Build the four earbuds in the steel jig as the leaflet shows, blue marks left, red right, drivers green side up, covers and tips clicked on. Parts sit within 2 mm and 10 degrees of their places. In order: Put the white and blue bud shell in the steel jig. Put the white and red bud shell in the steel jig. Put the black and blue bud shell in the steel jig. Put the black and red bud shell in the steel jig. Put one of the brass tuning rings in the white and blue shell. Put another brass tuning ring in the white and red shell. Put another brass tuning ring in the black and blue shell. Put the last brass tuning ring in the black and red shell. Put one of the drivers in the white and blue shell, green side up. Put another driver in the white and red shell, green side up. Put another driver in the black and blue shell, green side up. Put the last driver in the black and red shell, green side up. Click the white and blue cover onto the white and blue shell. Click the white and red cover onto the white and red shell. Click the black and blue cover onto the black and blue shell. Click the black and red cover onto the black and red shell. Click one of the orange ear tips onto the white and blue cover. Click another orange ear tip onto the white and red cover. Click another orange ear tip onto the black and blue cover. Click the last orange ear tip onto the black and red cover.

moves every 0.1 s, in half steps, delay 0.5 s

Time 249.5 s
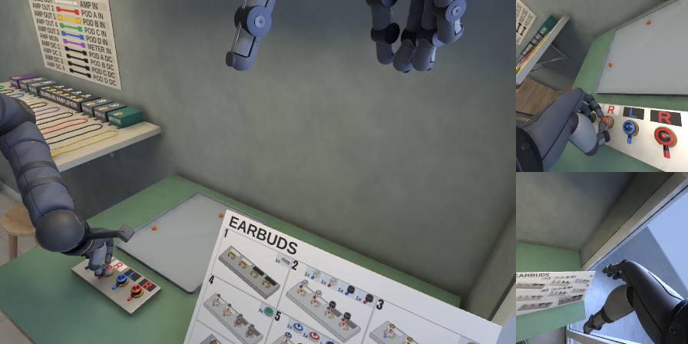C529 R512507306500600500593500537096t515488623i521606624m504606625r487607622l472604602e501490223 L421644385500600500512500401001t517465606i519443608m507455563r490458557l478458551e371567413

Lt500501500m500501505r500500502l500500501
Lm500500506r500503504l501503503
Lt500499500m500500506r500502506l501501503
Lm500500506r500501505l502502504
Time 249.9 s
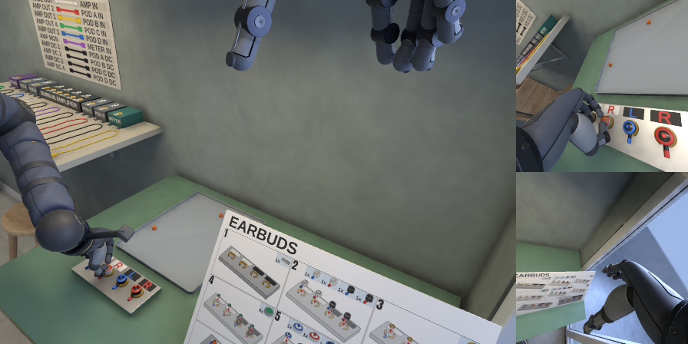C529 R512507306500600500593500537096t515488623i521606624m504606625r487607622l472604602e501490223 L421644385500600500512500401003t517467606i518442608m507455563r490458557l478458552e371567413

Lr500500504l501501503
Ll501501503
Lm499500501r500500502l500500502
hold
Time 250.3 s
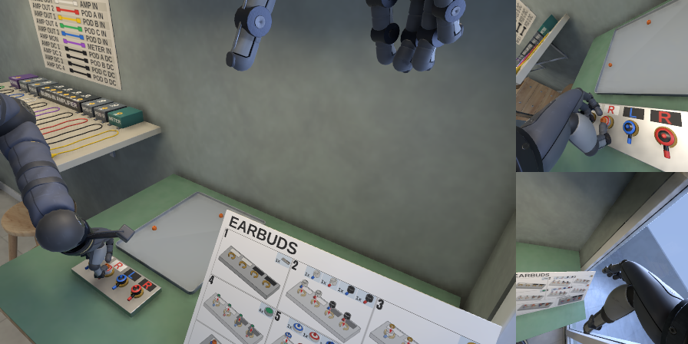C529 R512507306500600500593500537096t515488623i521606624m504606625r487607622l472604602e501490223 L421644385500600500512500401007t517468606i518438608m507456569r490460561l478460555e371567413

Lm500500501l500500501
L500498500
L500484500
L500472504
L497466523
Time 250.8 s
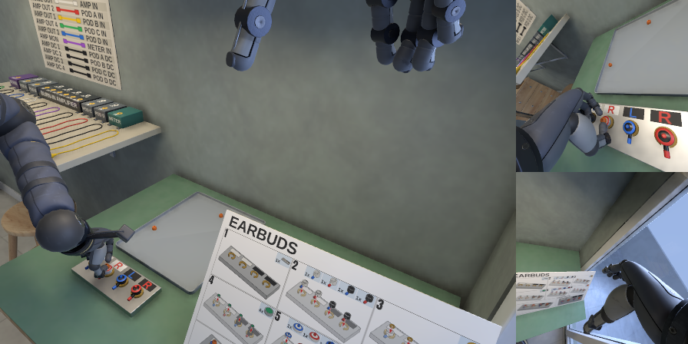C529 R512507306500600500593500537096t515488623i521606624m504606625r487607622l472604602e501490223 L421644385500600500512500401006t517468606i518438608m506456574r490460566l479461559e371567413

L493470549
L495486577500504500500
L497502596500508500500
L507512604500510500500
L522514602500514500500
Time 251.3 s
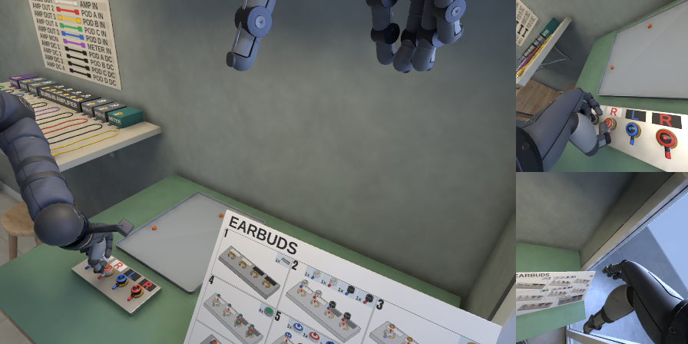C529 R512507306500600500593500537096t515488623i521606624m504606625r487607622l472604602e501490223 L420639387500600500512500401006t517468606i518438608m507456574r490460566l479461559e370564415

L540514594500518500500
L553514584500522500500
L553514570500522500500
L546514554502518499500
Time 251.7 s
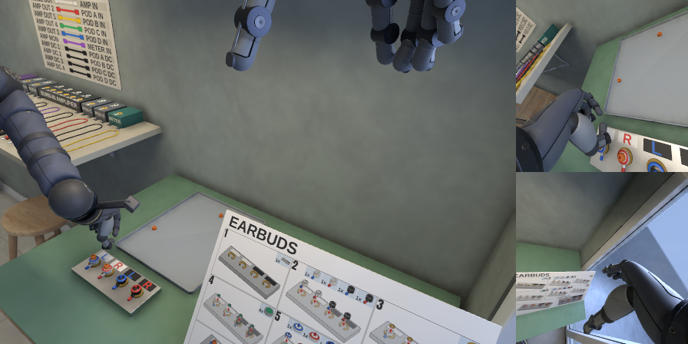C529 R512507306500600500593500537096t515488623i521606624m504606625r487607622l472604602e501490223 L420638404500600500508500400006t517468606i518438608m507456574r490460566l479461559e366552418

L531516534501512497500e516508502
L517518519
L506512508500502500500
L501508502500502500500
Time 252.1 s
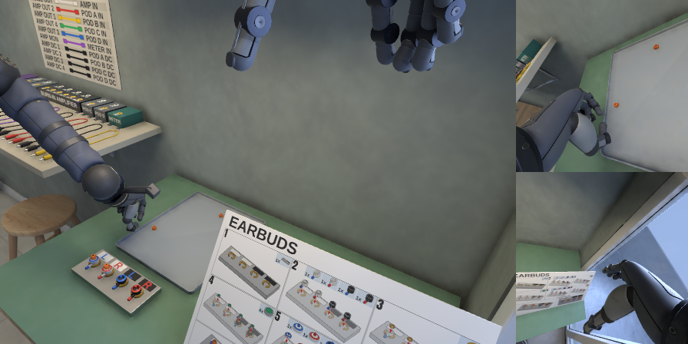C529 R512507306500600500593500537096t515488623i521606624m504606625r487607622l472604602e501490223 L429641423500600500494499400006t517468606i518438608m507456574r490460566l479461559e365547420

hold
hold
hold
hold
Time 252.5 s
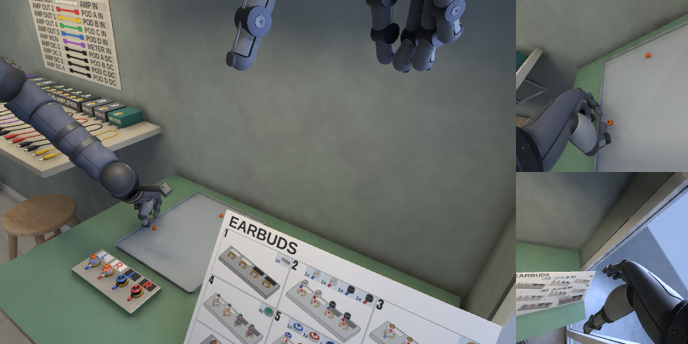C529 R512507306500600500593500537096t515488623i521606624m504606625r487607622l472604602e501490223 L435645430500600500487499401006t517468606i518438608m507456574r490460566l479461559e368549420

hold
L501506497
L501512497500502500500
L499518498
L498522501500504500500
L500518500
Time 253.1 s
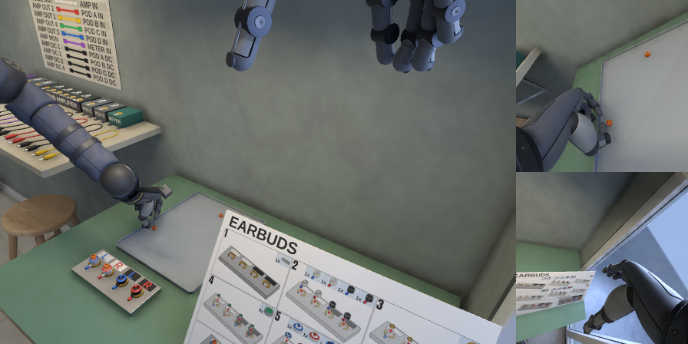C529 R512507306500600500593500537096t515488623i521606624m504606625r487607622l472604602e501490223 L435646430500600500486500401006t517468606i518438608m507456574r490460566l479461559e368549420

L500512500
L499506498
L499504498
hold
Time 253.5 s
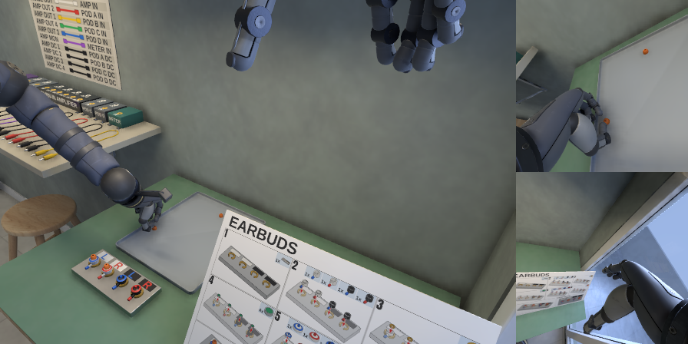C529 R512507306500600500593500537096t515488623i521606624m504606625r487607622l472604602e501490223 L435649430500600499484499401006t517468606i518438608m507456574r490460566l479461559e369551419

hold
hold
Lt500495500i501506499
hold
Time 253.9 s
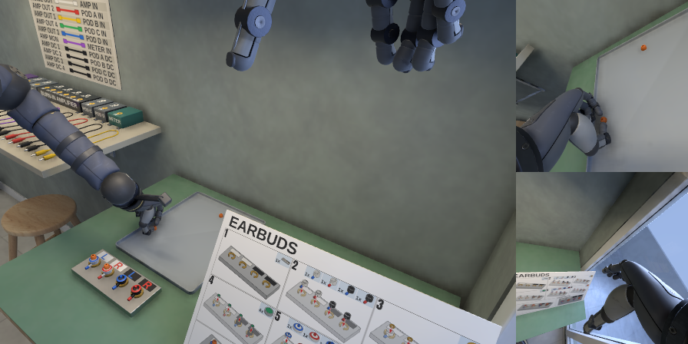C529 R512507306500600500593500537096t515488623i521606624m504606625r487607622l472604602e501490223 L435651430500600499484499401006t517468606i518438608m507456574r490460566l479461559e369552419

hold
Lt500502500i500502500
Lt500501499i500502499m500500499r500500499
Lm500500497r500500498l500499498
Lt500499499i500502499r500500497
Lm500500497l501499498
